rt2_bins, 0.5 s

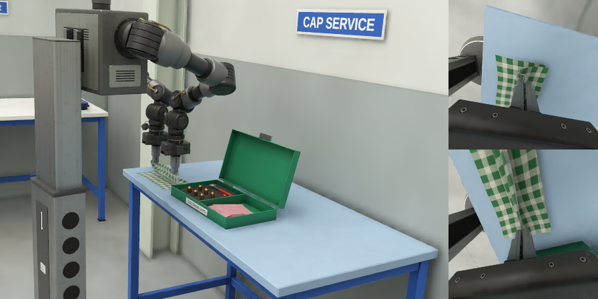R 366 -18 65, -1 0 -100, 99 -16 -1, 2. L 396 173 64, -1 0 -100, 99 -16 -1, 2. Base. Camera -833 -1734 659, 63 74 -23, 77 -64 5

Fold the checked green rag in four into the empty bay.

0 99 133 96 128 128 128 213 99 134 96 127 126 128 213 128 128 128
